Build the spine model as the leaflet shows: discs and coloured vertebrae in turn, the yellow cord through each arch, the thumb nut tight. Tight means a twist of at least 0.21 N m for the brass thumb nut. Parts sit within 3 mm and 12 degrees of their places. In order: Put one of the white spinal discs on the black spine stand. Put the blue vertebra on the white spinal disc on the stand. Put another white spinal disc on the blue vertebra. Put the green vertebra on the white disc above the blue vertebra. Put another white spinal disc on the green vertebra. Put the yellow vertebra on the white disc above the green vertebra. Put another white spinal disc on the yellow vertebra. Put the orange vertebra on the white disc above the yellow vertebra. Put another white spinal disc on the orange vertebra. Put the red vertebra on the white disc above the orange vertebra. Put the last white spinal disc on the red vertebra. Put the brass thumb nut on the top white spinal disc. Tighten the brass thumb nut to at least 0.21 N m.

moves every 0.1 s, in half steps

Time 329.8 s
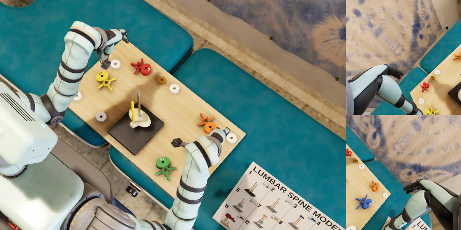C567 R532826363500600500563500578081t513490603i518589604m503590605e501836298 L461812432500600500437500422080t513510603i518411604m503411605e413829391

R498496498 L498498498
Rm500499500
Ri498500500m500484499
Ri496500500m500463488
Ri496500500m501452468 L496496501
Ri497500500m502463463
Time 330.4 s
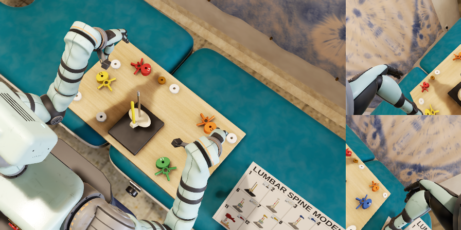C567 R532826363500600500563500578065t513490603i514589604m504546586e501836298 L461812432500600500437500422080t513510603i518411604m503411605e413829391

Rm502483472
hold
Rm500498494
Rm500499495
R496504499t500506501i500495501 L493496504
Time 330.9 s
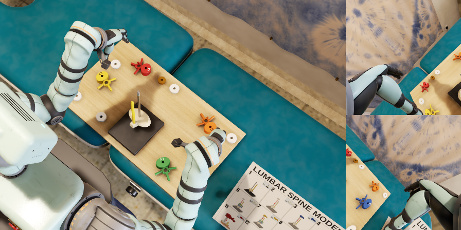C567 R532826363500600500563500578060t513490603i513589604m505536563e501836298 L461812432500600500437500422080t513510603i518411604m503411605e413829391

R493514497502502502500t500509500i499490498 L485494509
R491534494505506505500t500512495i500488494 L476490521e493498518
R490554490508510509500t500513488i500487487 L462488536e497496517
R485574489511512512500t500511487i500490488 L449488549e502494512
R483590487513512514500t500507497i500496499 L438490559e499494516
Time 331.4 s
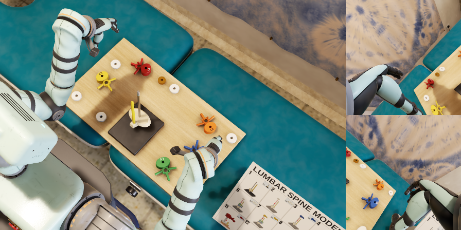C567 R530842361492599507569501572032t513508593i513569593m505536562e491840290 L452810442500600499437500423080t513510603i518411604m503411605e413828394

R482596483515512513500t500513498i501488497m500500498 L431498565e480498535
R482598483515514513500t500502497i500499498m500501500 L432506567e444508558
R483600485515514511500t500507496i501493496m500500499 L437510562e415512572
R481600486516514511500t500495497i500506499m500500501 L445514552e400512569
R481600486516514511500m500500501 L459512539e413506552
